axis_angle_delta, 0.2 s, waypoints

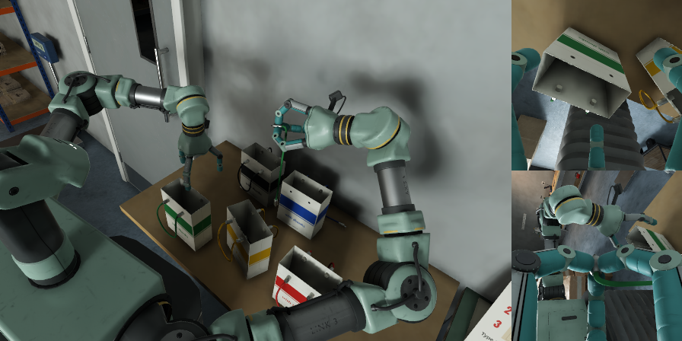R 519 -90 1371, 0 94 -34, -9 -34 -94, 7, tips 0 -12 132, 9 5 132, -10 6 132. L 493 148 1117, 0 0 -100, 75 -67 0, 121, tips 0 69 146, 59 -35 147, -59 -34 147. Base. Camera -40 -364 1801, 64 37 -68, 54 -84 6

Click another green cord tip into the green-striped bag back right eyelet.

right position: 0.0 0.0 0.1; rotation: -0.35 -0.90 0.27 0.8; gripper: 0.6; thumb: 0.0 1.7 -1.3; index: -2.1 -1.1 -2.0; middle: 2.2 -1.3 -2.1
left position: 0.0 0.1 0.1; gripper: 12.2; thumb: 0.0 0.1 0.1; index: 0.0 0.0 0.0; middle: 0.0 0.0 0.0
base: 0.0 -3.3 7.0
